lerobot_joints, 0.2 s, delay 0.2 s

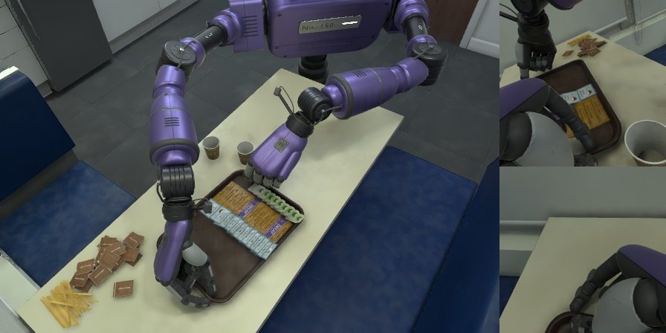R joints -56 144 54 45 108 -44 77, 1184 -589 24, 34 49 -80, 58 -78 -23, 0, tips 27 75 215, 40 104 219, 10 71 112, -17 66 103, -38 66 96. L joints 111 -10 -88 62 86 -51 34, 797 -393 28, -16 -22 -96, -69 72 -5, 0, tips 26 -65 216, 37 -95 216, 10 -71 112, -17 -65 104, -37 -66 95. Torso joints 155. Camera 1614 -473 1078, -64 4 -77, 12 99 -5
{"right_j1.pos": -56.5, "right_j2.pos": 144.3, "right_j3.pos": 54.4, "right_j4.pos": 45.4, "right_j5.pos": 108.1, "right_j6.pos": -44.2, "right_j7.pos": 76.7, "right_grip.pos": 0, "right_thumb_x.pos": 26.6, "right_thumb_y.pos": 75.4, "right_thumb_z.pos": 214.7, "right_index_x.pos": 40.2, "right_index_y.pos": 104.2, "right_index_z.pos": 218.6, "right_middle_x.pos": 9.6, "right_middle_y.pos": 70.6, "right_middle_z.pos": 111.8, "right_ring_x.pos": -17.3, "right_ring_y.pos": 66.0, "right_ring_z.pos": 102.9, "right_little_x.pos": -37.7, "right_little_y.pos": 66.1, "right_little_z.pos": 95.8, "left_j1.pos": 111.4, "left_j2.pos": -10.5, "left_j3.pos": -87.7, "left_j4.pos": 62.3, "left_j5.pos": 85.7, "left_j6.pos": -51.5, "left_j7.pos": 34.1, "left_grip.pos": 0, "left_thumb_x.pos": 25.9, "left_thumb_y.pos": -65.2, "left_thumb_z.pos": 216.4, "left_index_x.pos": 37.2, "left_index_y.pos": -95.5, "left_index_z.pos": 215.6, "left_middle_x.pos": 9.7, "left_middle_y.pos": -70.7, "left_middle_z.pos": 111.7, "left_ring_x.pos": -17.2, "left_ring_y.pos": -65.3, "left_ring_z.pos": 103.6, "left_little_x.pos": -37.2, "left_little_y.pos": -65.9, "left_little_z.pos": 94.8, "t1.pos": 154.6}

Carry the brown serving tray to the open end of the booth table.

{"right_j1.pos": -55.9, "right_j2.pos": 144.3, "right_j3.pos": 54.6, "right_j4.pos": 45.1, "right_j5.pos": 108.3, "right_j6.pos": -44.9, "right_j7.pos": 76.2, "right_grip.pos": 0, "right_thumb_x.pos": 26.7, "right_thumb_y.pos": 89.3, "right_thumb_z.pos": 209.2, "right_index_x.pos": 38.3, "right_index_y.pos": 91.0, "right_index_z.pos": 214.2, "right_middle_x.pos": 9.6, "right_middle_y.pos": 70.8, "right_middle_z.pos": 111.4, "right_ring_x.pos": -17.6, "right_ring_y.pos": 66.1, "right_ring_z.pos": 102.9, "right_little_x.pos": -36.6, "right_little_y.pos": 66.1, "right_little_z.pos": 95.5, "left_j1.pos": 112.5, "left_j2.pos": -10.5, "left_j3.pos": -87.7, "left_j4.pos": 62.0, "left_j5.pos": 87.1, "left_j6.pos": -51.7, "left_j7.pos": 33.6, "left_grip.pos": 0, "left_thumb_x.pos": 26.7, "left_thumb_y.pos": -73.4, "left_thumb_z.pos": 215.7, "left_index_x.pos": 35.9, "left_index_y.pos": -87.1, "left_index_z.pos": 212.6, "left_middle_x.pos": 9.6, "left_middle_y.pos": -70.7, "left_middle_z.pos": 111.6, "left_ring_x.pos": -16.9, "left_ring_y.pos": -65.6, "left_ring_z.pos": 103.2, "left_little_x.pos": -36.7, "left_little_y.pos": -65.6, "left_little_z.pos": 96.2, "t1.pos": 155.7}
